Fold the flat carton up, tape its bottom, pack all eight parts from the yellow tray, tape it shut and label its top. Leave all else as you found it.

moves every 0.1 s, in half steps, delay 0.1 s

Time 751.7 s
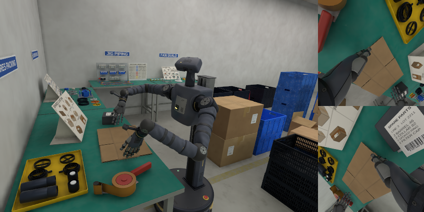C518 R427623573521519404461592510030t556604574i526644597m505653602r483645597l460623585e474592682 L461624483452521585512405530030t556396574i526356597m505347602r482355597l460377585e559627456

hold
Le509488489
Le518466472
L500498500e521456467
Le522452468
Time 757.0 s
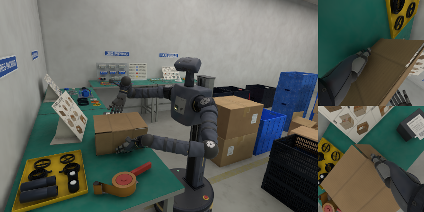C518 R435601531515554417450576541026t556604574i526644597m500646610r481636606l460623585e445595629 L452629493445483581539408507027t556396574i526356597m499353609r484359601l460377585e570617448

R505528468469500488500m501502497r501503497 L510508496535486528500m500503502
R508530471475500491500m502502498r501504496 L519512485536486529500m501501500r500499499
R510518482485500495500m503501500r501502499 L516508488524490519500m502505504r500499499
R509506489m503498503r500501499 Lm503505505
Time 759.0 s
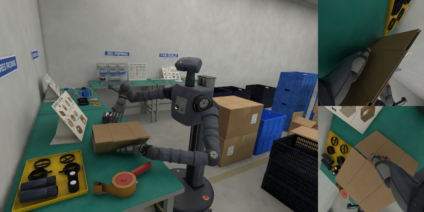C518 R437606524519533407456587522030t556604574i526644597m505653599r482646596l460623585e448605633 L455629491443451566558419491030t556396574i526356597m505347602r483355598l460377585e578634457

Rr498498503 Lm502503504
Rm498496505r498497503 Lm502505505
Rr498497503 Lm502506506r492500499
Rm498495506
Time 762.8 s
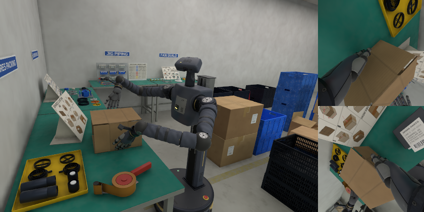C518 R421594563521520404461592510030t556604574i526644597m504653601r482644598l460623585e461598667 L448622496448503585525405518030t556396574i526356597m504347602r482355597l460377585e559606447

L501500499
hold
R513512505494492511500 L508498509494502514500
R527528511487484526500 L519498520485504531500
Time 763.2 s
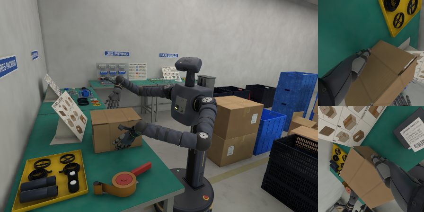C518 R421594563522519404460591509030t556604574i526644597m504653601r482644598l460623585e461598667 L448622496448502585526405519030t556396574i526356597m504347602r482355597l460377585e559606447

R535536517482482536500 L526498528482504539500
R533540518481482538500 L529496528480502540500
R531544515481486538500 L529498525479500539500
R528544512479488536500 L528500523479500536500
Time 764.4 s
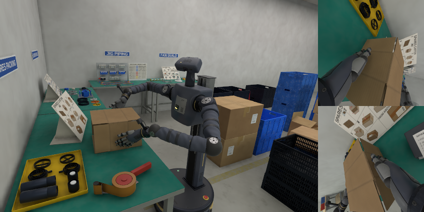C518 R432608568532510406427566482030t556604574i526644597m504653601r482644598l460623585e478587686 L457621504449500586563432538030t556396574i526356597m504347602r482355597l460377585e572611445

Re501524499
Re501526499
Re502538496
Re503548494
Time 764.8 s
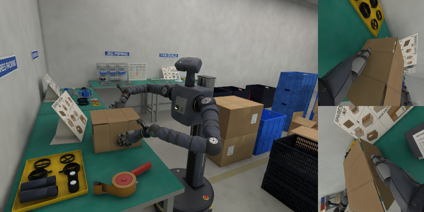C518 R432608568532510406427566482030t556604574i526644597m504653601r482644598l460623585e479592686 L457621504449500586563432538030t556396574i526356597m504347602r482355597l460377585e572611445

Re503550492
hold
hold
hold
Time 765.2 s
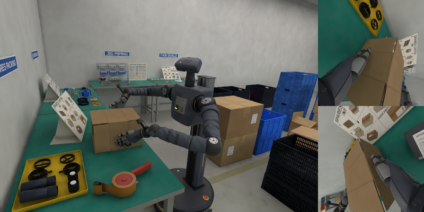C518 R432608568532510406427566482030t556604574i526644597m504653601r482644598l460623585e479601684 L457621504449500586563432538030t556396574i526356597m504347602r482355597l460377585e572611445

R510530493492498524500e518526505 L512502510490500515500
R520562492485498545500e542560510 L523502522479500528500
R528568501477498549500 L528500526474498533500
R528560512473498547500 L525498526472498537500
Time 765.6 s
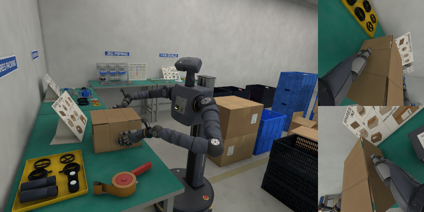C518 R435616567531509405415547476030t556604574i526644597m504653601r482644598l460623585e483607685 L460622507449502586572446544030t556396574i526356597m504347602r482355597l460377585e575612445

R522550515476500536500 L519502520476498530500
R512528510487500518500 L510502510488500517500
L503500503497500506500
R500500497
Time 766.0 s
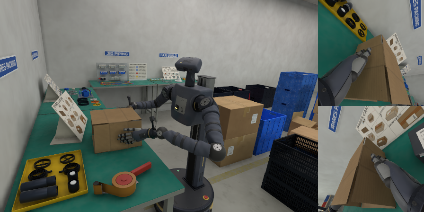C518 R439624570530502405407524471030t556604574i526644597m504653601r482644598l460623585e500630681 L463622510447505585579467551030t556396574i526356597m504347602r482355597l460377585e580620448

hold
hold
R507498490 L495498515
R512498481 L488498531
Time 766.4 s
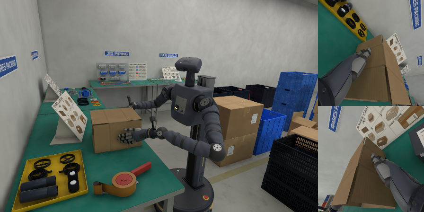C518 R439624569530502405407524471030t556604574i526644597m504653601r482644598l460623585e500631681 L463622511447505585579467551030t556396574i526356597m504347602r482355597l460377585e580621449

R511498476 L488500531
R511498479 L491500525e481512509
R507500487 Le489502503
R504492493501498499500i500498502m500499502 L498490507501502499500
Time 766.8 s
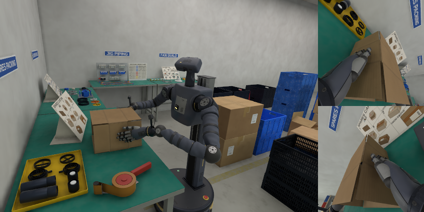C518 R441624565530502405407524472031t556604574i526645595m504655599r482644598l460623585e497629681 L461622516447505584579467552031t556396574i526356597m504344599r482353595l460377585e575625451

R500446494505498490500 L498446504506502489500m500503504r500502503
R499400493508496482500i501498502 L496402501510502482500m500504505r500503503
R500398492511496476500m501496505 L496400498512500478500
R499416487512494472500i501498502e443410504 L499416499512500475500m501504505r501503503
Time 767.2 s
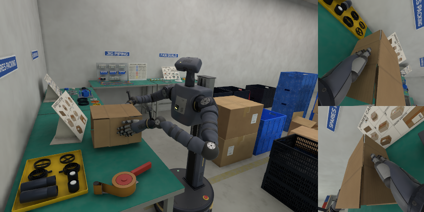C518 R440610564531504405410534472032t556604574i526645595m504656598r482645597l460623585e489617685 L460608516446507584574456551031t556396574i526356597m503344599r482354596l460377585e571619449

R498426486512494472500e446406496 L499426499513500474500m502505505
R495436489511494473500i501497503m500495506e456434489 L494436497513500474500
R493448490511494473500 L494448497515502475500m502506506
R493452490511494473500m500495506 L493454498515502475500
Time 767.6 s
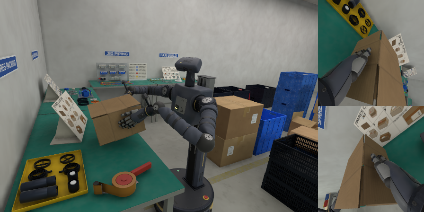C518 R438596562533507406420554475031t556604574i527644596m505655600r482645598l460623585e478598685 L459594514446511583561437548031t556396574i526356597m504345600r482355597l460377585e563606445

R492456486512494469500i501497503m499495506 L490458495515500472500m501505506
R488462478517494462500m499495506 L489464491519500465500m501505506r500502502
R484468474520492457500i500497503 L486470485525498460500
R480474470520492454500i500497503 L481476482527498458500m501505506e464464509
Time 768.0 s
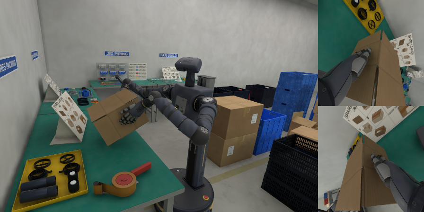C518 R435587559537509408437575482029t556604574i527642597m505655601r482645598l460623585e468603674 L457586512447514583542418540030t556396574i526356597m505346601r483356598l460377585e556598446

R478478468521492453500 L478482482525498457500m501505506r500502502
R478484468521492453500 L478490482527498455500m501506507
R477492470521492453500m499496504 L476496484528498457500r500502503
R475500468523494454500 L475502482528498457500
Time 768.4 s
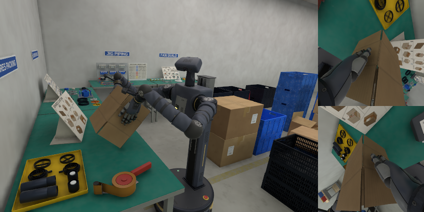C518 R430584554544512411467595496029t556604574i527642598m505654601r482645598l460623585e454601655 L453584507449516584509403524030t556396574i526356597m505346601r483356598l460377585e547591448

R474508467521494455500m499495505 L474512481528498457500m500506507r500501502
R474520467520494454500m499494506 L472524482529498458500
R475530471520496457500 L474534484528498463500r500501501
R482534475517498465500i500499503 L478538488524498470500m500505506r500501500
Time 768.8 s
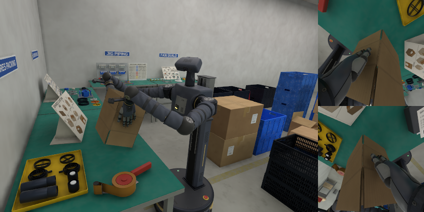C518 R423587548550512414500599515029t556604574i527642598m505654601r482645598l460623585e447597638 L448588502453517587476403505031t556396574i526356597m505345601r483355598l460377585e538588454

R489534480509498475500m499494506 L483536494516498479500m500505505r499500500
R497532489i501500500m499494507 L492532500509498492500r499501501
R501524499497500494500m499493507 L499526501
R497512511 L506512492m501508509r500501501
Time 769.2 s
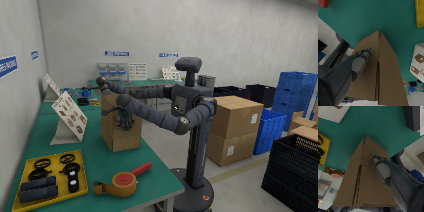C518 R420594546553512416514596523029t556604574i527642599m504653601r482645598l460623585e446597629 L445595500455516588462407498031t556396574i526356597m504345600r482354597l460377585e533590457

R491502520i500501498m499495506 L512502481m501508508r500502501
R487500524i500503496m500495505e501490518 L516500474r500501500
R487500524m500501499e501484521 L515500475m500499499r500499499
Ri500504496m501505495e500490511 L509498486m500495495
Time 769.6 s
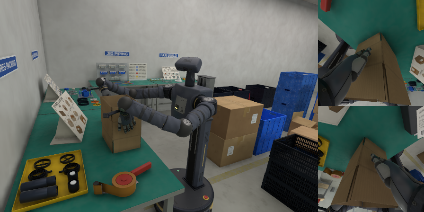C518 R418595550553511416515597521024t556604574i527640601m504647609r482645598l460623585e446597632 L448597495454515588463407496027t556396574i526356597m505353608r482357599l460377585e536592455

Rm501506494 Lm499495495
R500500500i500503496 Lm499497496
Ri500502497 Lm500498498
Ri500500499m500501499 Lm500499499
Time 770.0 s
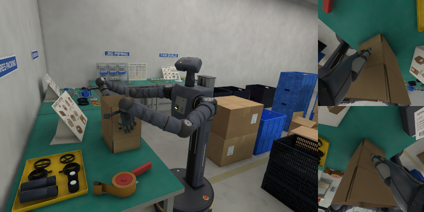C518 R417595551553510416515597521029t556604574i527643597m504653603r482645598l460623585e446596634 L449597494454514588463407496030t556396574i526356597m504348602r482355597l460377585e537592455

R500494500 L500494500
R500486500e500484500 L500486500e500482500
R501476499e501474501 L500476500e501470499
R503468500e501468501 L501470501e501466499
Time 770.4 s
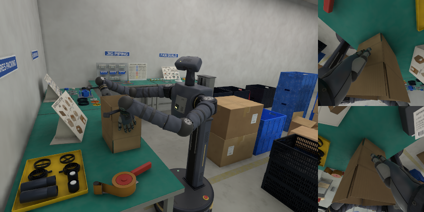C518 R417593551553510416515597521029t556604574i527643597m504654602r482645598l460623585e446594633 L448594494454514588463407496030t556396574i526356597m504347602r482355598l460377585e537591455

R501462501e500464500 L500464500e500462500
R500456500e500456500 L500456500e500456500
R500450500e499452499 L500448500e499452501
R500442500e499448499 L501442499e496448501
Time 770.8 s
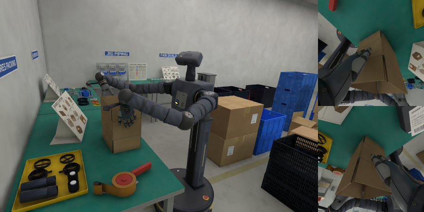C518 R417584551553510416515597521029t556604574i527643597m504654602r482645598l460623585e446586634 L448585494454514588463407496030t556396574i526356597m504347602r482355598l460377585e537582455

R501448501e499452499 L500450500e499452501
R501456501e500456500 L501456501e500456500
R500458500e500458500 L500458500e500458500
R500458500e500458500 L500456500e500458500
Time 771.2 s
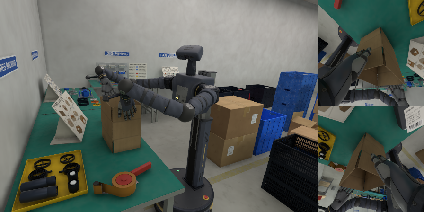C518 R417573551553510416515597521029t556604574i527643597m504654602r482645598l460623585e446575633 L448574494454514588463407496030t556396574i526356597m504347602r482355598l460377585e537571455

R500456500e500458500 L500456500e499458501
R501458499e500458500 L500460500e500458500
R501460499e500458500 L500460500e500458500
R500458500e500458500 L501456499e500456500
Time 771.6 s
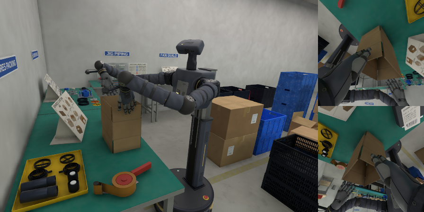C518 R417563551553510416515597521029t556604574i527643597m504654602r482645598l460623585e446565633 L448565494454514588463407496030t556396574i526356597m504347602r482355598l460377585e536562455

R500456500e500456500 L503456500e500456500
R500456500e500456500 L501456501e500456500
R501456501e500456500 L500456500e499456501
R501456501e500458500 L500456500e499456501
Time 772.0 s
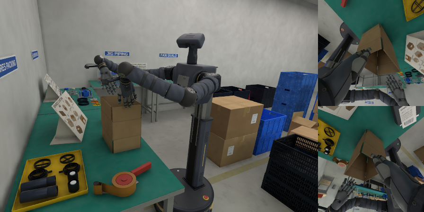C518 R417555551553510416515597521029t556604574i527643597m504654602r482645598l460623585e446556633 L448556494454514588463407496030t556396574i526356597m504347602r482355598l460377585e537552455

R500454500e500456500 L500454500e500454500
R500456500e500456500 L500456500e500456500
R500456500e500456500 L500458500e500458500
R500460500e500458500 L501460501e500458500
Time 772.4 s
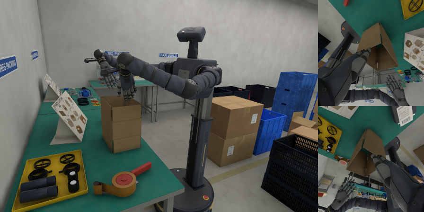C518 R417543551553510416515597521029t556604574i527643597m504654602r482645598l460623585e446546633 L448545494454514588463407496030t556396574i526356597m504347602r482355598l460377585e536542455

R500458500e500458500 L501458501e500456500
R500456500e500456500 L501456499e500456500
R503454500e500456500 L500454500e499456501
R503456500e500456500 L500456500e500456500
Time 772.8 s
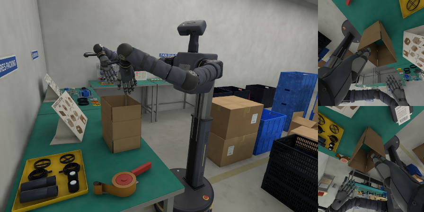C518 R417534551553510416515597521029t556604574i527643597m504654602r482645598l460623585e446536633 L448535494454514588463407496030t556396574i526356597m504347602r482355598l460377585e537532455

R500464500e500458503 L500462500e500458500
R500472500e500464503 L500470500e501464499
R500478500e501476501 L500480500e501476499
R500486500e500486500 L500488500e500488500
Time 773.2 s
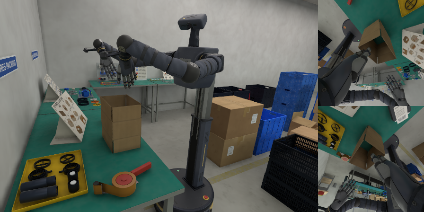C518 R417526551553510416515597521029t556604574i527643597m504654602r482645598l460623585e446527634 L448527494454514588463407496030t556396574i526356597m504347602r482355598l460377585e537523455

hold
hold
hold
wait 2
B500500505
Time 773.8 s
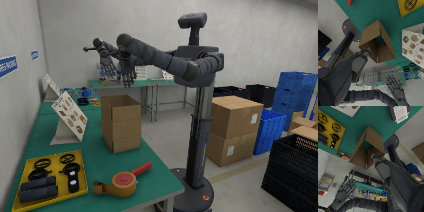C518 R417525551553510416515597521029t556604574i527643597m504654602r482645598l460623585e446525634 L448527494454514588463407496030t556396574i526356597m504347602r482355598l460377585e537522455

B500500519
R500500497 L503500497 B500500536
B500500551
R505498490 L506500492 B500500561
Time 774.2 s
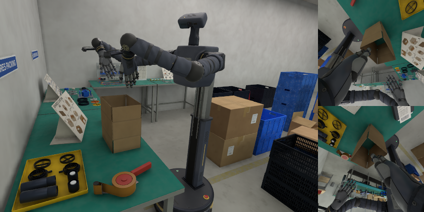C518 R419525544557510419514597522029t556604574i527643597m504654602r482645598l460623585e443525627 L453526489449515585464407494030t556396574i526356597m504347602r482355598l460377585e544522453

B500500566
R504498499 L504498499 B500500565
L501498501 B500500560
L498498504 B500500550
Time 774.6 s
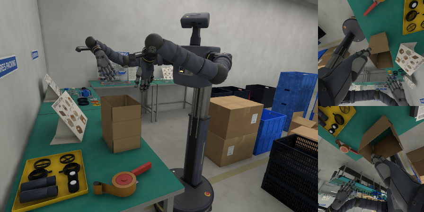C518 R428525516570510430510597524029t556604574i527643597m504654602r482645598l460623585e436525601 L471527468435514575465407488030t556396574i526356597m504347602r482355598l460377585e569522450

B500500537
R497500503 B500500521
R496500504 L496500504
R496500507
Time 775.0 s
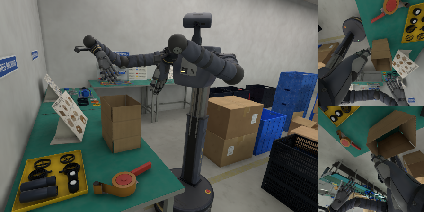C518 R439525497580510441506597525029t556604574i527643597m504654602r482645598l460623585e435525585 L489526455425514565468407483030t556396574i526356597m504347602r482355598l460377585e585522451

hold
hold
hold
hold
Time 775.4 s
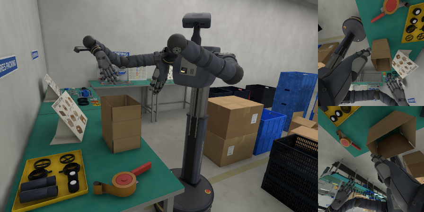C518 R438525498580510441507597525029t556604574i527643597m504654602r482645598l460623585e435525585 L487526456425515565467407483030t556396574i526356597m504347602r482355598l460377585e584522451

Rt503499500
Rt522482508i498497503m500497502
Rt530450524i496492507m500490505r502497502l502501500
Rt511418537i495489509m500485505r503495503l505501501
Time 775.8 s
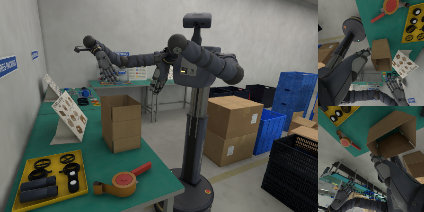C518 R438525498580510441506597525032t563600576i527642597m504653603r482645598l460623585e435525585 L488527456425514565467407483030t556396574i526356597m504347602r482355598l460377585e584522451

Rt469401533i496490507m500486503r504489505l507501500
Rt437410509m500488500r503493503l507501499
Rt445446496i499498501r502496501
Rt468473488r501497501
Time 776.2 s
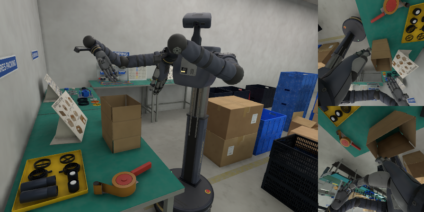C518 R438525498580510441506597525096t548491618i521630607m505634608r487634603l467624585e435525585 L488527456425514565467407483030t556396574i526356597m504347602r482355598l460377585e584522451

Rt488490493
Rt497495495
Rt497499498
Rt499500499
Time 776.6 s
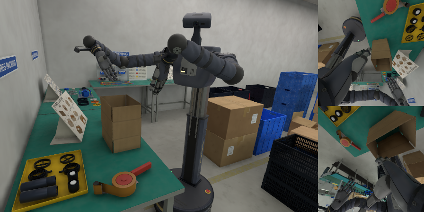C518 R438525498580510441506597525096t516464607i521630607m505630608r487631604l469625584e435525585 L488527456425514565467407483030t556396574i526356597m504347602r482355598l460377585e584522451

Re505514490
Re508524482
Re509526480
hold
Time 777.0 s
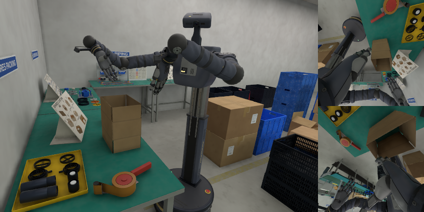C518 R438525498580510441506597525096t515464606i521630607m505630608r487631604l469625583e435528583 L488526456425514565467407483030t556396574i526356597m504347602r482355598l460377585e584522451

hold
hold
R494512517488488522500t500501502i500498502m499498502r500498502l500499501 L492506518496514507500
R488526531476476542500t500508508i500490509m499490509r500489509l502492509 L486512535490526512500
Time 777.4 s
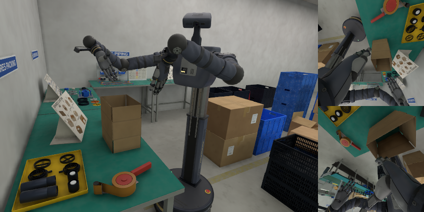C518 R438525498580510440506597525096t515464606i521630607m505631608r487631604l469625583e436530582 L488527456425514565467407483030t556396574i526356597m504347602r482355598l460377585e584522451

R483530535473470547500t500511509i500488510m500488510r500488510l502491510 L483514541487532515500
R483528535473470547500t500511508i500486510m500488509r500487509l502492508 L485512542485534517500
R486526535473468547500t500508505i500485509m500488508r500487508l501490508 L486514541487534515500
R491526534475466546500i500488507m500488507r500488507l500490508 L490516539487534515500
